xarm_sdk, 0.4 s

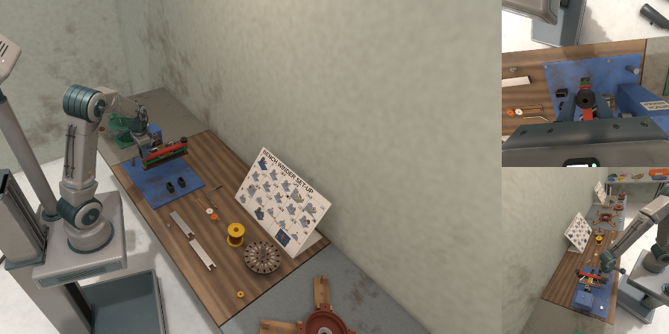R 295 338 1031, 1 0 -100, -33 94 0, 34. Base. Camera 311 -853 2033, 30 67 -68, 94 -33 9
arm.set_servo_cartesian([295.1, 337.5, 1030.6, 180.0, 0.3, -160.7])
arm.set_gripper_position(261)
base.move(0.0, 0.0, 0.0)

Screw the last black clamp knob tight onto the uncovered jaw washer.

arm.set_servo_cartesian([295.3, 337.3, 1027.1, 179.9, 0.3, -193.4])
arm.set_gripper_position(184)
